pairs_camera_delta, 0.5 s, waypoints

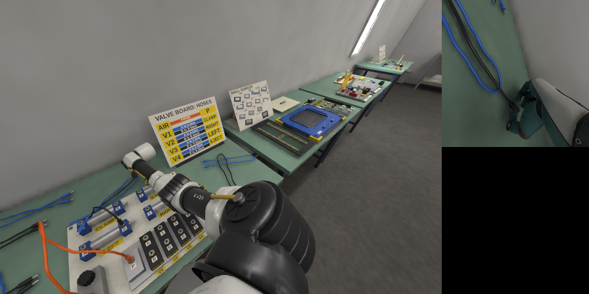R -434 120 853, 6 50 86, -98 -13 14, 12, tips 17 28 107, 17 66 108, 7 43 74, -10 40 66, -21 39 60. Base. Head -64 40. Camera 660, 1 -76 -65

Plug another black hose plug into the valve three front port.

position x=+0 y=+4 z=+4 rotation rx=+0.1 ry=-0.1 rz=+0.1 grip=-2 thumb thumb_x=+0 thumb_y=+2 thumb_z=+0 index index_x=+0 index_y=-3 index_z=+0 middle middle_x=+0 middle_y=+0 middle_z=-1 ring ring_x=+0 ring_y=+0 ring_z=+0 little little_x=+1 little_y=+0 little_z=+0 | base forward=+0 left=+0 turn_left=+0.0
